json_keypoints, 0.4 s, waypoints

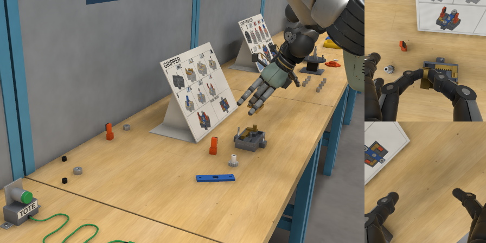R 501 -250 144, 35 -17 -92, -44 -90 0, 89, tips 0 -54 146, 23 103 129, 0 53 147, -23 102 129. L 421 36 171, 50 20 -84, 26 -96 -8, 1, tips 0 11 144, 23 -77 145, 0 -8 146, -23 -78 145. Base. Camera -223 1203 619, 58 -72 -37, -77 -64 4
{"right": {"points": [459.0, -228.6, 254.4, 525.2, -200.7, 143.9, 476.9, -298.3, 144.0], "thumb": [0.0, -53.9, 145.5], "index": [23.0, 102.8, 129.0], "middle": [0.0, 52.7, 146.8], "ring": [-23.0, 102.5, 129.1]}, "left": {"points": [361.5, 11.8, 272.1, 424.0, 26.0, 170.1, 418.4, 46.5, 171.8], "thumb": [0.0, 11.3, 143.8], "index": [23.0, -77.4, 145.0], "middle": [0.0, -7.7, 146.1], "ring": [-23.0, -77.9, 144.8]}, "base": [0.0, 0.0, 0.000]}

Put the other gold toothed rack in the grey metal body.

{"right": {"points": [459.9, -227.5, 254.3, 526.2, -199.6, 143.8, 477.8, -297.5, 144.0], "thumb": [0.0, -53.6, 145.4], "index": [23.0, 102.2, 128.9], "middle": [0.0, 53.1, 146.8], "ring": [-23.0, 102.7, 129.2]}, "left": {"points": [360.8, 11.5, 209.9, 423.6, 25.2, 108.1, 418.5, 44.5, 109.5], "thumb": [0.0, -9.8, 132.2], "index": [23.0, -77.0, 145.2], "middle": [0.0, 25.2, 124.2], "ring": [-23.0, -78.4, 144.7]}}
